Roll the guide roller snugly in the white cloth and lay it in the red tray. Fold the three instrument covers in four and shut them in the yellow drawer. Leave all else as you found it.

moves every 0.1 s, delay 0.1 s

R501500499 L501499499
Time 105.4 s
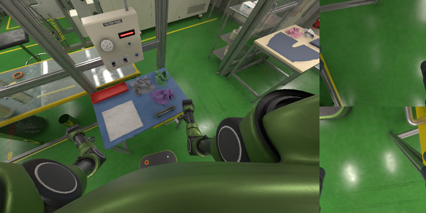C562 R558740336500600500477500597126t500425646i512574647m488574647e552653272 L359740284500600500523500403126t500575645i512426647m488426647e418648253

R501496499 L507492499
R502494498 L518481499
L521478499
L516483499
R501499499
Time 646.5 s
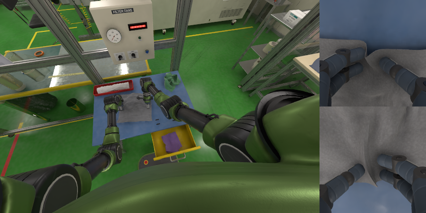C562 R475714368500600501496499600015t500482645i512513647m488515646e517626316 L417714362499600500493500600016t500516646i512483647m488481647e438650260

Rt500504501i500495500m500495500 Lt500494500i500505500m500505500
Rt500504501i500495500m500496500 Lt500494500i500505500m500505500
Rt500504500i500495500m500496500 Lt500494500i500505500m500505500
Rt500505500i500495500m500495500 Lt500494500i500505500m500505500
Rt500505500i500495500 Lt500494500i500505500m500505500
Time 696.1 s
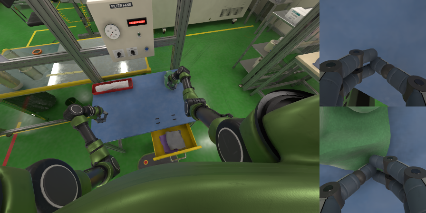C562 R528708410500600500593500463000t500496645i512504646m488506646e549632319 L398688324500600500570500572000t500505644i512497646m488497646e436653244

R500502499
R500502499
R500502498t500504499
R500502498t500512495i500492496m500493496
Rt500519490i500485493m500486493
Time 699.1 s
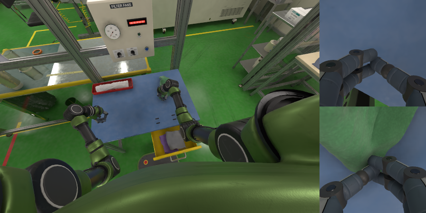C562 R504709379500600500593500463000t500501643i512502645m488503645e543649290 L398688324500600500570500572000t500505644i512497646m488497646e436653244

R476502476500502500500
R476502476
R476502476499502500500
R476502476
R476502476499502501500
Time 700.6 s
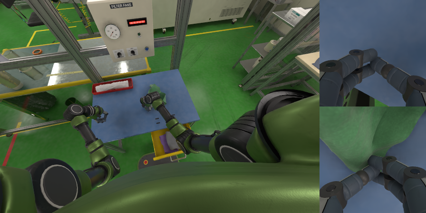C562 R471709354500600500589500455000t500501643i512502645m488503645e538651277 L398688324500600500570500572000t500505644i512497646m488497646e436653244

R473501481
R473502481500503500500
R478502485
R486502490
hold
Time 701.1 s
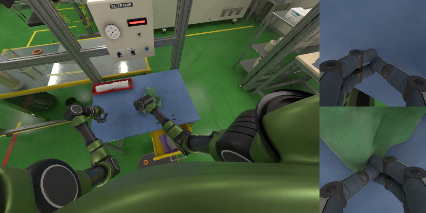C562 R462709348500600500588500453000t500501643i512502645m488503645e536651276 L398688324500600500570500572000t500505644i512497646m488497646e436653244

hold
hold
hold
hold
hold
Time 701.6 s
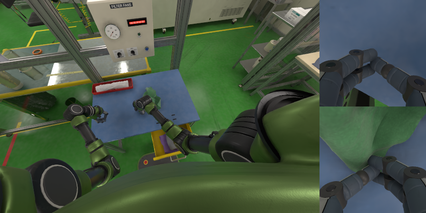C562 R461709348500600500588500453000t500501643i512502645m488503645e535651276 L398688324500600500570500572000t500505644i512497646m488497646e436653244

hold
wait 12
R502492498 L503500501
R503483498 L506499502
R506473500 L511499504
R511470502 L515499505501500500500
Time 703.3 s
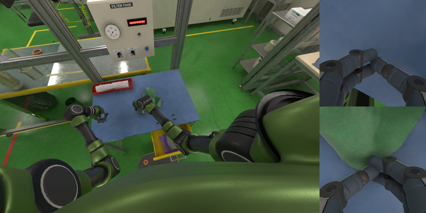C562 R462706348500600500588500453000t500501643i512502645m488503645e536651276 L399688324500600500570500572000t500505644i512497646m488497646e436653244

R519469505500501500500 L522499508
R526469507t500512492i500488494m500489494 L528499510501499500500
R532470510500502500500t500507495i500492496m500493497 L533499512500498500500
R537471511t500502498i500496499m500497499 L537500514
R540474513500502500500t500498500i500499500m500501500 L539500515500498500500
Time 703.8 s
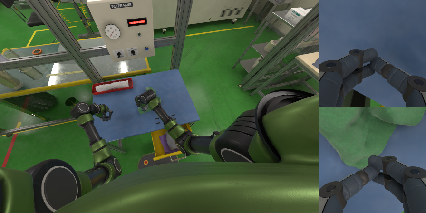C562 R470693351500600500587500451000t500499643i512503645m488504645e539652275 L409688328500600500569500573000t500505644i512497646m488497646e439654243

R542478514500502500500t500497501i500501501m500503501 L541500515500498500500
R543484517500503500500i500501500 L542501515501498500500
R544491518t500499500 L544501515501498499500
R545497520500503499500 L545502515501498499500
R546501521500503499500 L546502516500498499500
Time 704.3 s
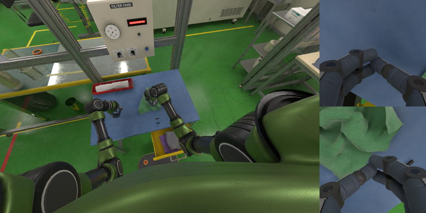C562 R488686357499600500586501448000t500497644i512504646m488506646e543652275 L426689335500600500567500575000t500505644i512497646m488497646e441654242

R546502521500503500500i500501500 L546503516500498500500
R546503521500503500500t500499500 L546503516500498500500
R546503521500503500500 L546503516501497500500
R544503520m500499500 L544503515
R532502514500502499500 L531502510
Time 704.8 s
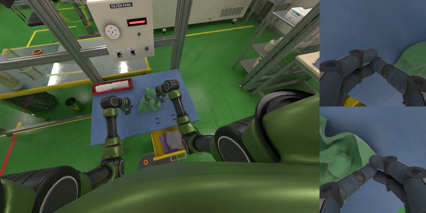C562 R507687366499600500583500445000t500496643i512504646m488506646e546652277 L445690342500600500564500577000t500505644i512497646m488497646e443653245

L517501504
hold
hold
L499499499
hold
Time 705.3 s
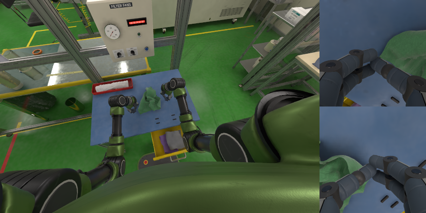C562 R513687369500600500583500444000t500496643i512504646m488505646e547652278 L451691344500600501564500577000t500505644i512497646m488497646e444653246

hold
R491501496500503500500 L504504501
R482503493500507500500 L508509502
R473504490500509500500 L511513502499500500500
R471505489501510500500 L512515502
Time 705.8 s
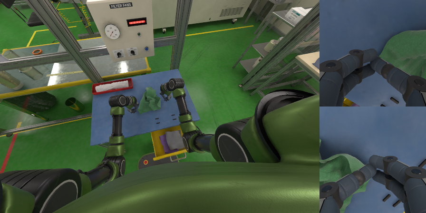C562 R509688368500600499580500440000t500496643i512504646m488505646e546652277 L452692345500600501564500577000t500505644i512497646m488497646e444653246

R471505489501510501500 L512515503
R472506489501511501500 L512515503
R473508489500511501500 L512515504
R473510489500510500500 L512517503
R475512489500510500500 L511517503
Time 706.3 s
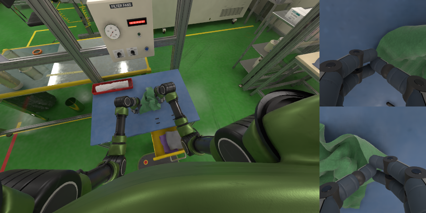C562 R498691364500600500570500429000t500496643i512504646m488505646e544653274 L457699346500600499564500577000t500505644i512497646m488497646e444653247

R477515491501509500500 L510518502
R482518492501508500500 L508518502
R486520494500505500500 L507517502
R492515495 L504512501
hold
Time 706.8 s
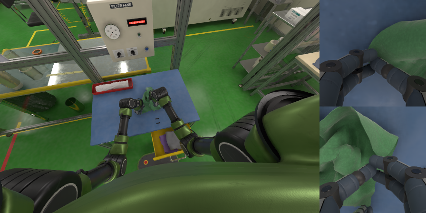C562 R489698361500600500562500421000t500496643i512504646m488505646e543653273 L461707348500600499564500577000t500505644i512497646m488497646e445653248

Rt500505498i500498499m500497498
R500500499t500513494i500491496m500490495
Rt500520489i500485492m500484492
Rt500519489i500485492
Rm500486493
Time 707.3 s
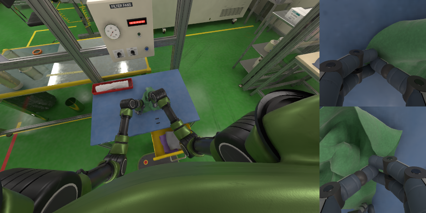C562 R489699361500600500561500421000t500500642i512503645m488504645e543653273 L461708348500600500564500577000t500505644i512497646m488497646e445653248

L500500499
Rt500516491i500485493 L501501499
Rt500517491 L501503499
Rt500512493i500487494m500488494 L501504499
Rt500516490i500485492m500486493 L500504499
Rt500517490 L500504499t500491496i500509497m500509497
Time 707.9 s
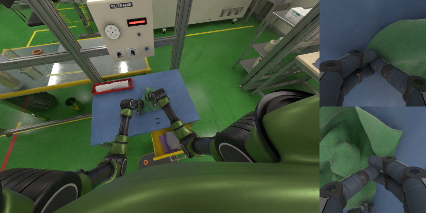C562 R489699361500600500561500421000t500501642i512502645m488504645e543653273 L461708348500600500564500577000t500505644i512497646m488497646e445653248

L500505499t500482490i500516492m500516492
Lt500478486i500519490m500519490
Lt500479487
Rt500510493i500489494m500490495
Rt500505496i500493497m500494497
Rt500501498i500496498m500497498
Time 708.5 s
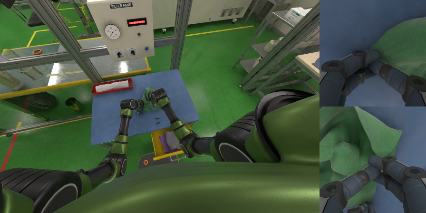C562 R489699361500600500561500421000t500501642i512503645m488504645e543653273 L461709348500600500563500577000t500502642i512501644m488501644e445653249

Rt500498500i500499500m500501500
R498501499t500497501i500502500m500502500
R496505499t500500501i500501500
R494509499t500508497i500494497m500495498
R494511499t500516492i500487494m500488495
R496512499t500518489i500484492m500484493
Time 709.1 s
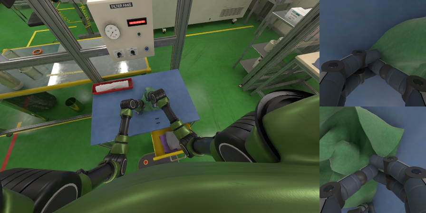C562 R487702361500600500561500421000t500501642i512503646m488505645e543653273 L461709348500600500563500577000t500502642i512501644m488501644e445653249

R499512499 L500503499
R503511500t500516490i500485492m500486493
R507508501i500485492m500486493
R511505502500501500500
R514503502
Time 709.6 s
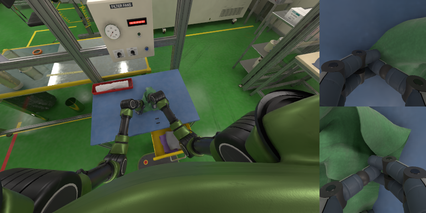C562 R488706361500600500561500421000t500502642i512502645m488504645e543653273 L461709348500600500564500577000t500502642i512501644m488501644e445653249

R516502503
R517501503
R517501503
R517501503
R517501504500499500500
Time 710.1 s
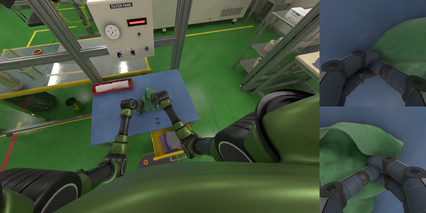C562 R494707362500600500561500421000t500502642i512502645m488504645e545653271 L461709348500600500563500577000t500502642i512501644m488501644e445653249

R517500504
R517500504
R517500503500499500500
R517500504500498500500
R517500503
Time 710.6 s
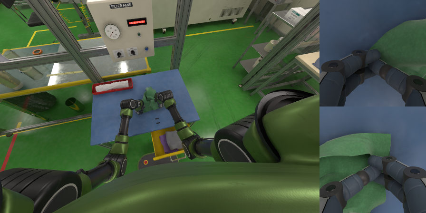C562 R501707364500600500562500421000t500502642i512502645m488504645e546653271 L461709348500600500563500577000t500502642i512501644m488501644e445653249

R517500504
R517500503501499500500
R514500503
hold
R504499501500499499500
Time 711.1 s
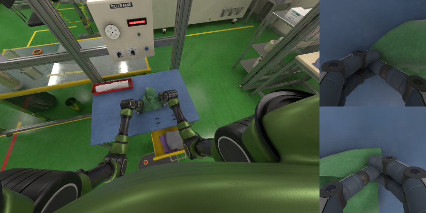C562 R508707366499600501563501423000t500502642i512502645m488504645e547653270 L461709348500600500563500577000t500502642i512501644m488501644e445653249

R501499500
hold
R500500499500500500500
hold
hold
R500500500500494500500
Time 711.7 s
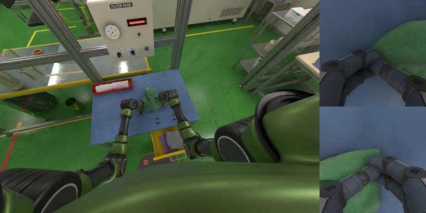C562 R509707366500600500564500423000t500502642i512502645m488504645e547653270 L461709348500600500563500577000t500502642i512501644m488501644e445653249

R500500500500487500500
R501501501500482500500
R501501501500480500500
R502501501500480500500
R501501501500481500500
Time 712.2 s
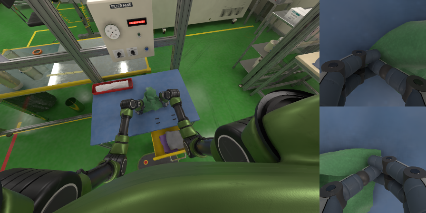C562 R509708366500600500579500439000t500502642i512502645m488504645e547653273 L461709348500600500563500577000t500502642i512501644m488501644e445653249

R501500501500486500500
hold
R500500500
hold
hold
hold
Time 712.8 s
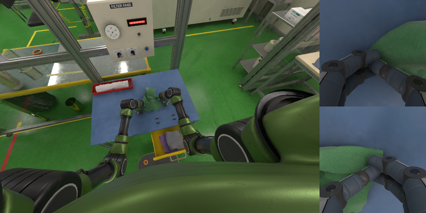C562 R509708367500600500586500449000t500502642i512502645m488504645e547653274 L461709348500600500563500577000t500502642i512501644m488501644e445653249

hold
R500500499
R500501499
R500502499
R500502499
R500502499
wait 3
R501502498 L497502497
R503502495499501500500 L492502494
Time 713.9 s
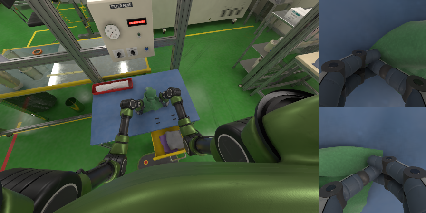C562 R509709367500600500586500449000t500502642i512502645m488503645e547653274 L461709349500600500563500577000t500502642i512501644m488501644e445653249

R505502493 L488502491
R506501490499502500500 L485502489500501500500
R506501489i500486493 L484502489
R506502489 L484502489500502500500m500515492
R506502490500501500500 L484502489
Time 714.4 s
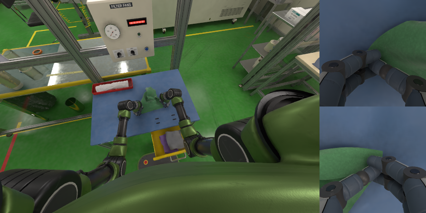C562 R511709364500600500585500448000t500502642i512501645m488503645e548653271 L456709345500600500564499577000t500502642i512502644m488502644e444653245

R506501490500502500500 L484502489499502500500
R505501492 L486502491
hold
R502501497 L495502496
hold
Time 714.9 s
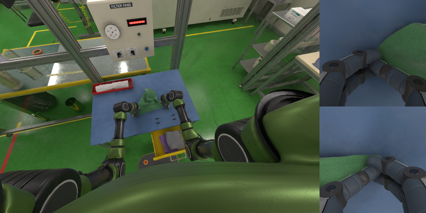C562 R512709361500600500584500447000t500502642i512501644m488503645e549654268 L451709343501600500566500576000t500502642i512502644m488502644e443654243

hold
hold
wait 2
R500501498 L499502498
R493501494 L492502495500501501500
R485502488500501500500 L484502492
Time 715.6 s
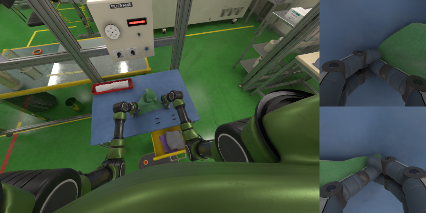C562 R512709361500600500584500446000t500502642i512501644m488503645e549654268 L451709342500600500566500575000t500502642i512502644m488502644e443654243

R479502484 L477502488500502501500
R476502481499502500500 L474502487
R475501481499502500500 L473502487500502500500
R474502481 L473502488500502500500
R474502482500502500500 L473502487499502501500
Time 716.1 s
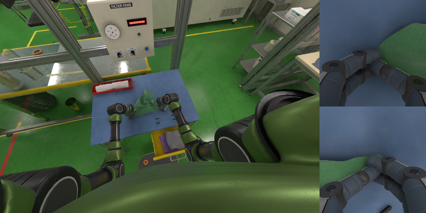C562 R503709354500600500583500445000t500502642i512501644m488503645e549654264 L441709338500600500568500574000t500502642i512502644m488502644e443654240

R474502483500502500500 L472502487499502501500
R474502484 L472502487499502501500
R473502485500502500500 L472502488500502500500
R472502485 L471502488500502500500
R472502485499502500500 L471502488
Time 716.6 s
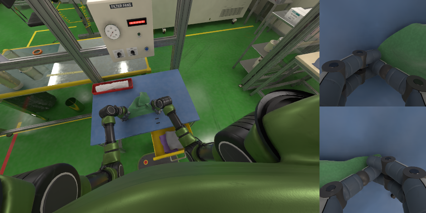C562 R492709348500600500582500443000t500502642i512501644m488503645e549654263 L430709333500600500570500572000t500502642i512502644m488502644e442654238

R472502485 L471502487500502501500
R474502485 L473502486
R476502483500502500500 L476501484499502501500
R479502480 L479501482
R484501476500502500500 L483502478499502500500
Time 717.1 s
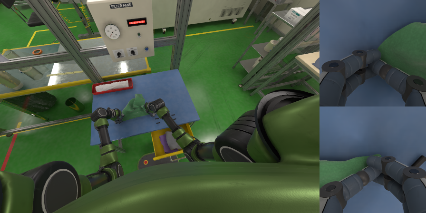C562 R480709341501600500580500440000t500502642i512501644m488503645e548654263 L418709327500600500571500570000t500502642i512502644m488502644e442654237

R488501474500502501500 L486502476500502500500
R493502480 L492502480
R496502488 L496502488
hold
R500502498499500500500
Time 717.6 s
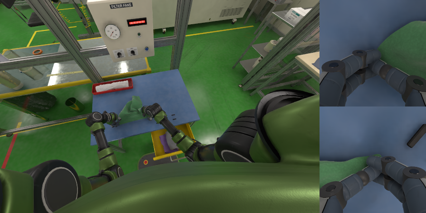C562 R478709336500600500579500439000t500502642i512501644m488503645e550654261 L415709322500600500572500569000t500502642i512502644m488502644e444654234

hold
hold
R501491501
R501483504
R500475511500499500500
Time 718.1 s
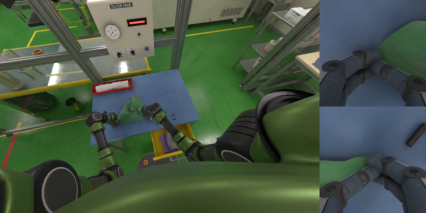C562 R478707336500600500580500439000t500502642i512501645m488503645e549654261 L415709322500600500572500569000t500502642i512502644m488502644e444654234

R499472518500498499500
R496472528500495499500
R494473537500493500500
R491476544500491500500
R489479549500490500500
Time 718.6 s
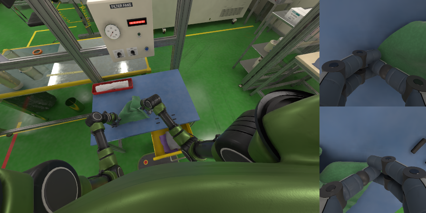C562 R476696348500600499584500445000t500502642i512501645m488503645e543653271 L415709322500600500572500569000t500502642i512502644m488502644e444654234

R485482551500490500500
R481487551500491500500t500511493i500488494m500489494
R477492551500491500500t500505497i500494497m500494497
R473497550500492500500t500499500i500498499m500499499
R471500550501492500500t500496502i500502501m500503501
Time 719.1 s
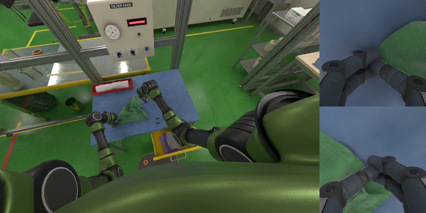C562 R467691371501600499591499458000t500500642i512502645m488504645e531646291 L415709322500600500572500569000t500502642i512502644m488502644e444654233

R470502549501492500500
R469503549501491501500t500497501
R471502546500492501500i500501500
R480501533500494501500t500497500
R490500517
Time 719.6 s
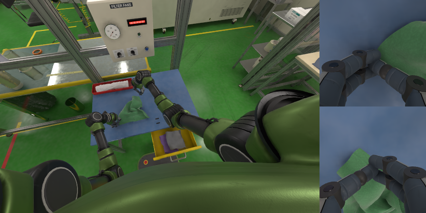C562 R456692389501600499595499468000t500498643i512503646m488506646e518631311 L415709321500600500572500569000t500502642i512502644m488502644e444654233

Rt500497501i500502500
Rt500497501
hold
Ri500502501
R499502498501501500500t500497501
R496507495501503500500
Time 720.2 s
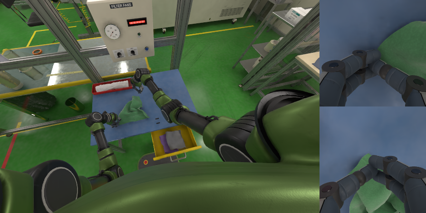C562 R455692390500600499595499469000t500497642i512504646m488506646e518630312 L415709321500600500572500569000t500502642i512502644m488502644e444654233

R494512492501504500500i500502501
R493516491501505500500
R493517491501504500500
R494517492501504500500m500499500
R496517494500504501500t500503499i500498499m500497499
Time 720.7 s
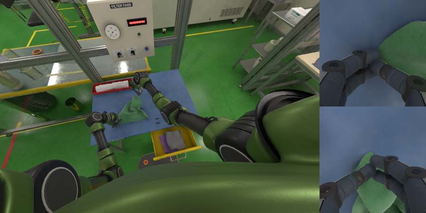C562 R452699387501600500593500463000t500495643i512505647m488506646e517631309 L415709321500600500572500569000t500502642i512502644m488502644e444654233

R498518496t500511494i500491495m500490495
R499519498500503500500t500518489i500485492m500484492
R499519499t500512493i500490495m500489495
R500515499501502500500t500504498i500496498m500496498
Rt500497502i500501501m500501501
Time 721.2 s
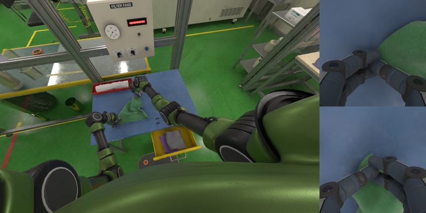C562 R451706386500600500591500459000t500499641i512503645m488503645e516630310 L415709321500600500572500569000t500502642i512502644m488502644e444654233

R501504499t500498502i500502501m500502501
Rt500507498i500495498m500496498
Rt500516492i500487494m500489494
R500499499t500519489i500484491m500485492
Rt500517490
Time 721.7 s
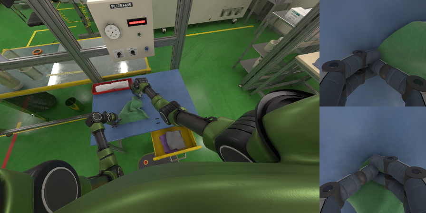C562 R452708386500600501591500459000t500500642i512504646m488504645e516630310 L415709321500600500572500569000t500502642i512502644m488502644e444654233

Rt500516491i500485492
R501500499
R501501499
R501502499t500516491i500484492
R501503499
hold
